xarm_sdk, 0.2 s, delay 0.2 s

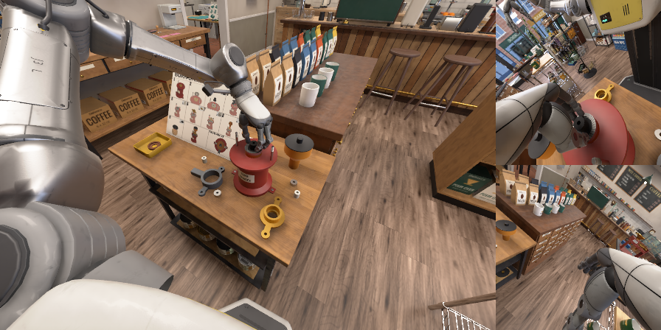R 407 -388 444, 0 0 -100, 100 0 0, 104, tips 9 -10 133, 25 112 135, 7 113 135, -11 113 131. L 543 206 188, 0 1 -100, 29 96 0, 30, tips 15 -27 134, 26 -74 135, 6 -74 135, -11 -43 71. Base. Head 25 45. Camera 128 33 546, 64 30 -71, 42 -91 0
right.set_servo_cartesian([406.6, -388.5, 443.8, -179.8, -0.1, 90.0])
right.set_gripper_position(850)
right.move_thumb(8.8, -10.0, 133.1)
right.move_index(24.9, 112.2, 134.9)
right.move_middle(6.5, 112.7, 135.3)
right.move_ring(-11.4, 113.1, 131.3)
left.set_servo_cartesian([542.6, 205.9, 188.2, 179.8, -0.3, 163.2])
left.set_gripper_position(250)
left.move_thumb(14.7, -27.1, 134.0)
left.move_index(25.5, -73.6, 135.2)
left.move_middle(6.4, -74.1, 134.8)
left.move_ring(-10.5, -43.4, 71.4)
base.move(0.0, 0.0, 0.0)
head.move(24.8, 45.3)

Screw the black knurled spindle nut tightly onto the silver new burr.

right.set_servo_cartesian([406.2, -388.2, 444.0, -179.9, -0.2, 90.1])
left.set_servo_cartesian([542.3, 206.0, 188.4, 180.1, 0.0, 163.0])
left.set_gripper_position(184)
left.move_thumb(15.7, -31.2, 134.0)
left.move_index(25.5, -69.6, 135.2)
left.move_middle(6.4, -70.1, 134.8)
left.move_ring(-10.5, -43.4, 71.5)
base.move(0.0, 0.2, 0.0)
